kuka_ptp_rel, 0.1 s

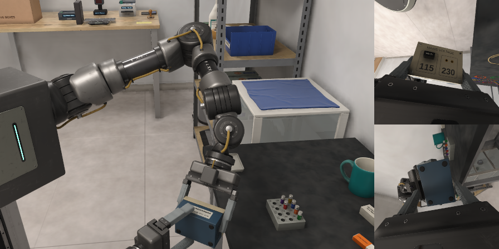R joints 54 5 -71 89 -16 1 -36, 502 235 114, 10 99 0, 0 0 -100, 86. L joints -54 123 40 111 -25 29 74, 512 271 115, 12 -67 -74, 98 18 -1, 100. Torso joints 616. Camera 858 -209 665, -56 69 -46, 78 63 0

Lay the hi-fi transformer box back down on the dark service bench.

R: PTP_REL {A1 -0.23, A2 2.73, A3 0.64, A4 2.77, A5 -0.54, A6 0.09, A7 0.78}
L: PTP_REL {A1 1.42, A2 -0.36, A3 -1.08, A4 -0.26, A5 -1.54, A6 0.38, A7 -1.25}
L: GRIP(90.0)
